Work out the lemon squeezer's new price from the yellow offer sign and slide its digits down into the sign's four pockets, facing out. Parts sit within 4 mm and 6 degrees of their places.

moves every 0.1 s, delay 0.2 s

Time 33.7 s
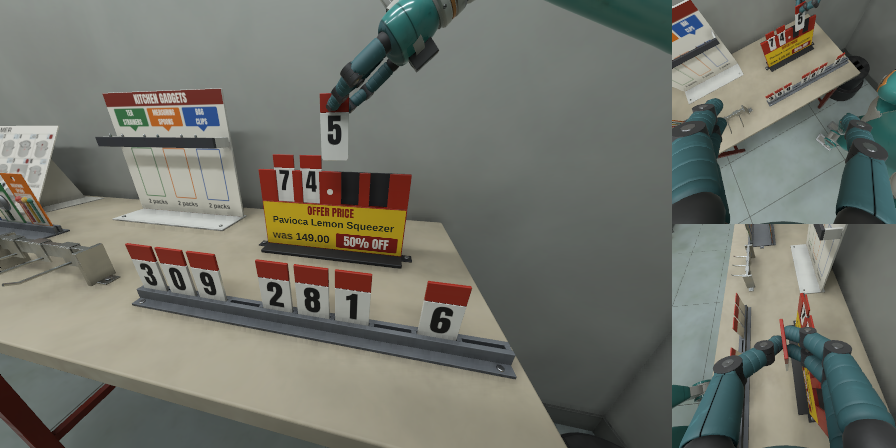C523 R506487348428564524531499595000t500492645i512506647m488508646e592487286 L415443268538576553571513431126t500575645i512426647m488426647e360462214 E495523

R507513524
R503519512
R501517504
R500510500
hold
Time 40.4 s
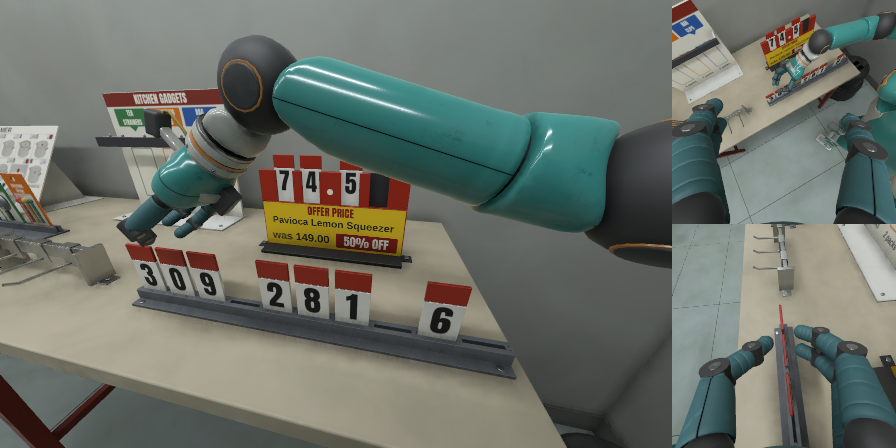C523 R443531320429566524531499595023t500480645i512519647m488520647e554511284 L415443268538576553571513431126t500575645i512426647m488426647e360462214 E495523

R501516500500499500500
R500517499
R500514499t500504500i500495499m500496500
R500510500t500505500i500494499m500495500
R500506500i500494500m500495500
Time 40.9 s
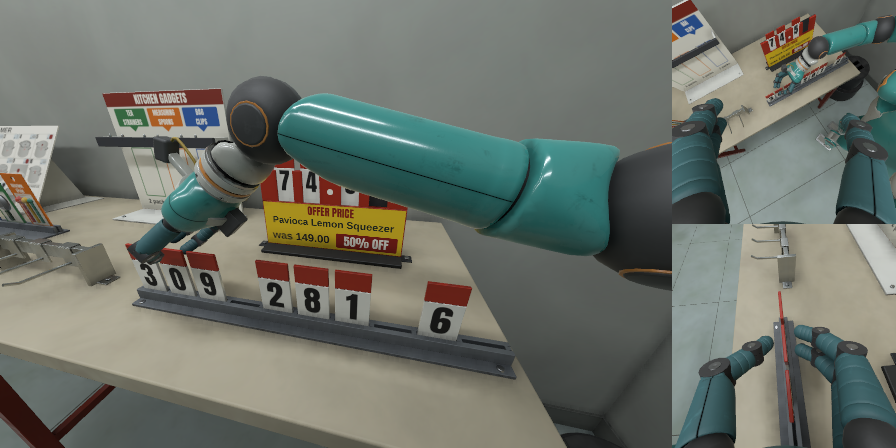C523 R444539320428566523530499595021t500480645i512519647m488519647e554514282 L415443268538576553571513431126t500575645i512426647m488426647e360462214 E495523

Rt500505500i500495500m500495500
Rt500505500i500495500m500495500
R500500500t500505500i500495500m500495500
Rt500505500i500495500m500495500
Rt500505500i500495500m500495500
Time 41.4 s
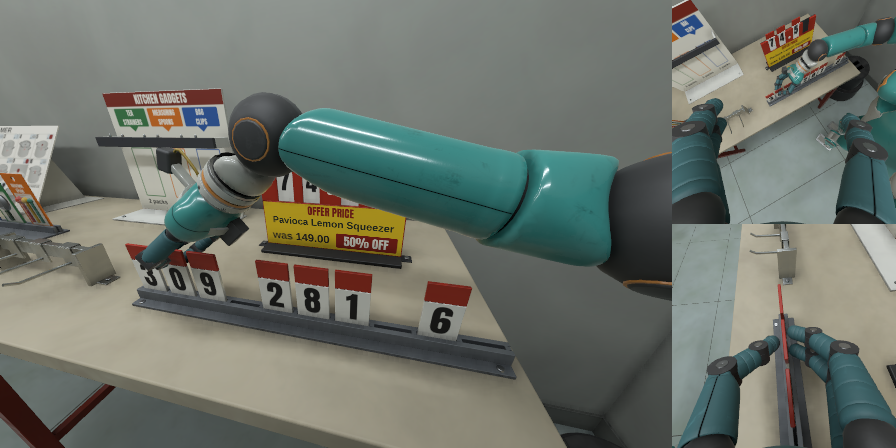C523 R444540320429566523530499595006t500488645i512510647m488512647e554515281 L415443268538576553571513431126t500575645i512426647m488426647e360462214 E495523

Rt500505500i500495500m500495500
Rt500505497i500496498m500495498
R500499500t500515492i500489494m500488494
R500495500t500523486i500482490m500482490
R500488500t500524485i500481490m500481490
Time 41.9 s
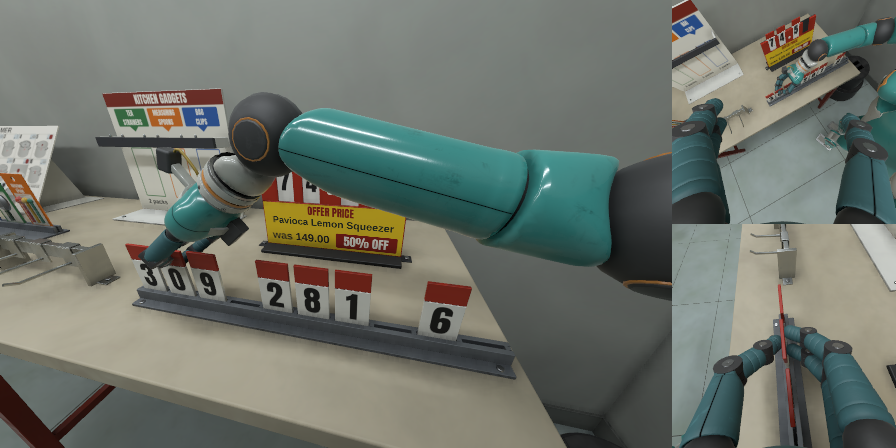C523 R444540320429566523530499595000t500491645i512507647m488508647e554515281 L415443268538576553571513431126t500575645i512426647m488426647e360462214 E495523

R500478500t500524485m500481490e501488508
R501469502t500524486
R502460506i500481490
R503454511
R508454517
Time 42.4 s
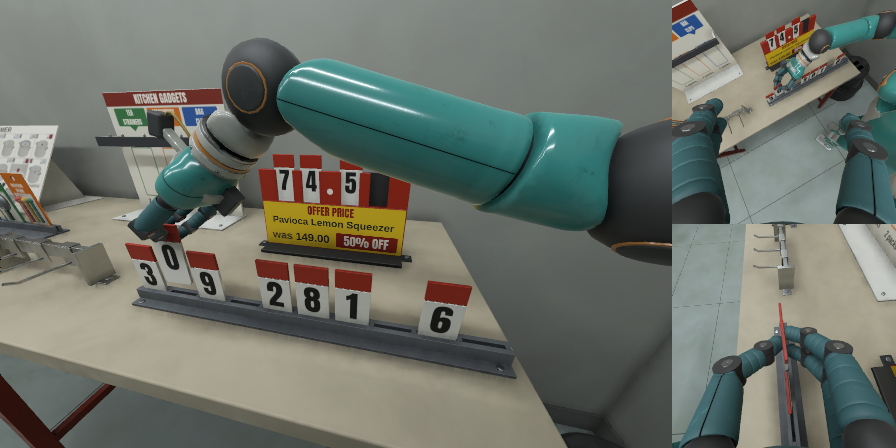C523 R444527321428566523530499595000t500492644i512507646m488508646e554508285 L415443268538576553571513431126t500575645i512426647m488426647e360462214 E495523

R516459522
R529467522
R540475517e530486505
R547481514e537491502
R549484513e538494499
